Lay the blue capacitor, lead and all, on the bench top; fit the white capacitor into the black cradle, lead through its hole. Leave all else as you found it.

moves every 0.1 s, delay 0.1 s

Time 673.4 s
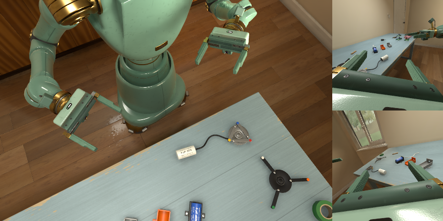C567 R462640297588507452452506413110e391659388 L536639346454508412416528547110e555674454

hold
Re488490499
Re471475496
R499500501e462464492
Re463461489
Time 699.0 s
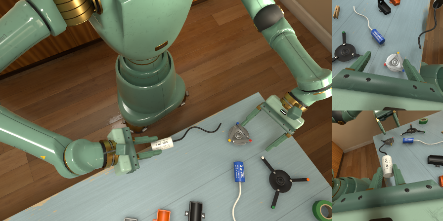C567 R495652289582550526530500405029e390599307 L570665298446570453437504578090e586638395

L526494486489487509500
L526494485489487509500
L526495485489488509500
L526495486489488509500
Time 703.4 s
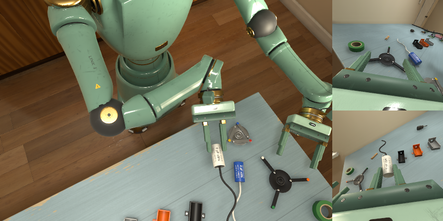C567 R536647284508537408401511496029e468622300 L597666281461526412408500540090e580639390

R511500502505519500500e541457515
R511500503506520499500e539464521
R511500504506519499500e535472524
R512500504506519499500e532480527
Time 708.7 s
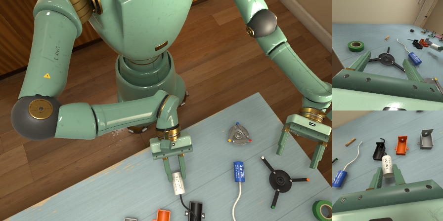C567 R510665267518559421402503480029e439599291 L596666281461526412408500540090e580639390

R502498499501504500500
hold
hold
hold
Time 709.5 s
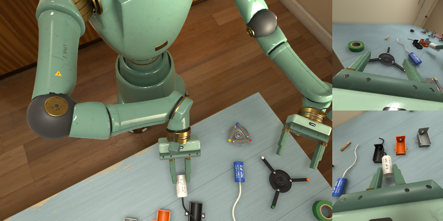C567 R513665266506561421400502494029e446599291 L597666281461526412408500540090e580639390

R518499493500519502500
R519500492500519502500
R519501490500519502500
R518502489499518501500
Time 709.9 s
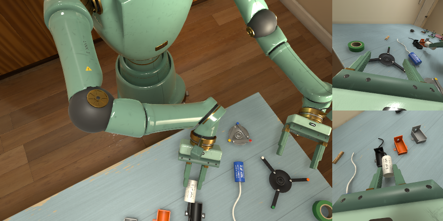C567 R521665262482561423402499522029e464600295 L597666281461526412408500540090e580639389

R516502485499515496500
R512504482499509493500
R505504484499501494500
R499503490499494496500
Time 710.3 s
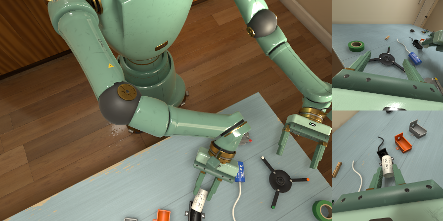C567 R527667255470562428408503540029e476605301 L597666281461526411408500540090e580639390

R497501494499493498500
R497500497499495499500
R499500499
hold
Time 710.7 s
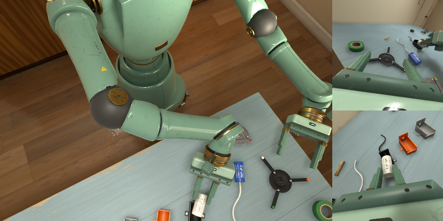C567 R526668253478562425406506532029e472605299 L597666281461526412408500540090e580639390

hold
hold
R498500498500497501500
R497502495501494503500
R495503492502491504500
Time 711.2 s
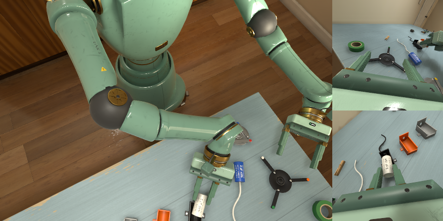C567 R526668253479562425405506531029e471605298 L597666281461526412408500540090e580639389

R494504490502490504500
R495503491501492503500
R496503492499494501500
R497503493498496500500
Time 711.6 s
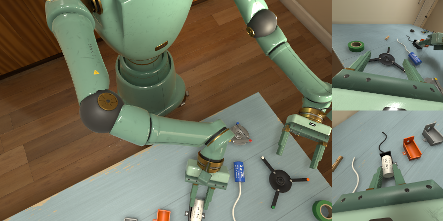C567 R524670249485563424402500519029e467606296 L597666281461526412408500540090e580639389

R497503494497497500500
R498502496495498501500
R499502499494499501500
R500502502494500501500
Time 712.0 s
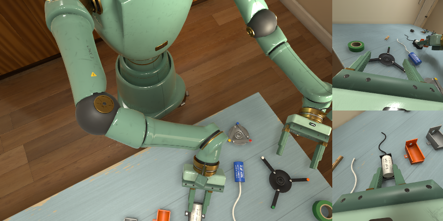C567 R523671246489559420401500514029e465607296 L597666281461526412408500540090e580639389

R501501503494500501500
R501502503495499501500
R501503504496499501500
hold
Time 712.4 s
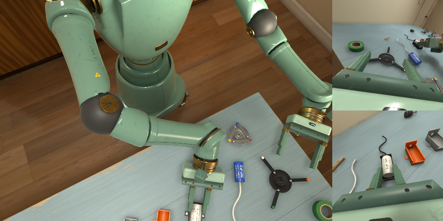C567 R523672246488552415401500514029e466608297 L596666281461526412408500540090e580639389

hold
R500502503
R500501503501500501521
hold
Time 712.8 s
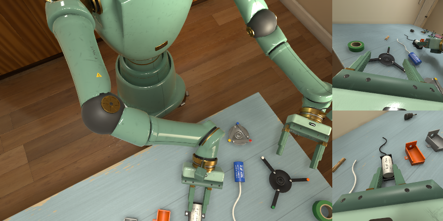C567 R523672246488550414401501514029e467609297 L597666281461526411408500540090e580639389

hold
hold
R499498500500500500520
R499493500e499492499
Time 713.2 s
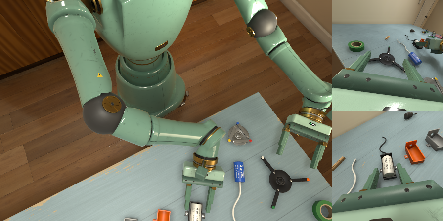C567 R523672247488550414401500514065e467609297 L597666281461526411408500540090e580639390

R500486501
R501476505
R501469510
R502466518 L500499501
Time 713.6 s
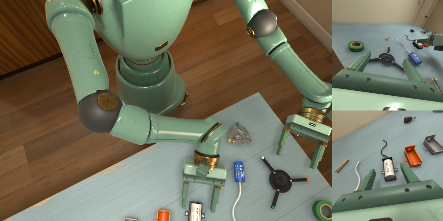C567 R523665248488550414401500514070e466605296 L597666281461526412408500540090e580639390

R503467524
R503471524
R502478519
R501486511
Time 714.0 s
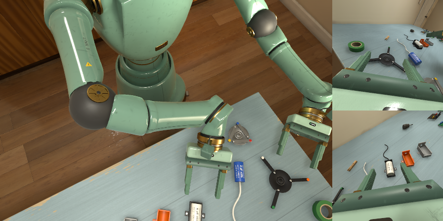C567 R524652257488550414401500513070e465597296 L597666281461526412408500540090e580639390

R501492506
hold
hold
hold
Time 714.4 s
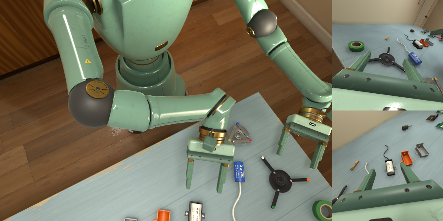C567 R525649260488551415401500514070e466594296 L597666281461526412408500540090e580639390

hold
hold
hold
hold
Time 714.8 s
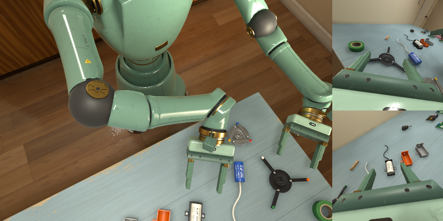C567 R525650259488550415401500514070e466595296 L597666281461526412408500540090e580639390

hold
hold
hold
hold
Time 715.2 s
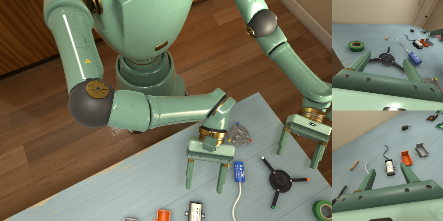C567 R525650259488550415401500514070e466595296 L597666281461526412408500540090e580639390

done
